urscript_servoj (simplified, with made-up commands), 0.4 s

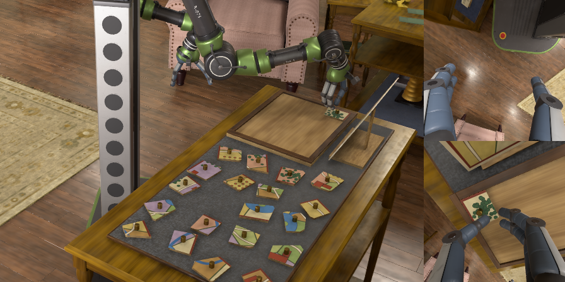R joints -4 18 89 25 -75 141, 620 -135 870, 0 0 -100, -73 -69 0, 15, tips 0 -17 145, 12 16 147, -12 16 147. L joints 0 -46 122 0 -107 0, 128 221 738, 16 0 -99, -99 0 -16, 126, tips 0 75 145, 12 -74 147, -12 -74 147. Torso joints 634. Base. Camera 217 -2001 1826, 0 85 -52, 100 3 6
right: servoj([-0.0750, 0.3069, 1.5618, 0.4316, -1.3132, 2.4686])
right: rq_move(224)
right: set_thumb([0.000, -0.017, 0.145])
right: set_index([0.012, 0.016, 0.147])
right: set_middle([-0.012, 0.016, 0.147])
left: servoj([-0.0008, -0.8002, 2.1347, 0.0004, -1.8704, -0.0007])
left: rq_move(0)
left: set_thumb([0.000, 0.075, 0.145])
left: set_index([0.012, -0.074, 0.147])
left: set_middle([-0.012, -0.074, 0.147])
set_torso([0.634])
set_base([0.000, 0.000, 0.0000])

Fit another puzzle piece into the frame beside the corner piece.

right: servoj([0.1197, 0.0298, 1.9249, 0.4138, -1.3814, 2.5239])
right: rq_move(223)
right: set_thumb([0.000, -0.016, 0.145])
left: servoj([-0.0005, -0.7992, 2.1343, 0.0002, -1.8713, -0.0008])
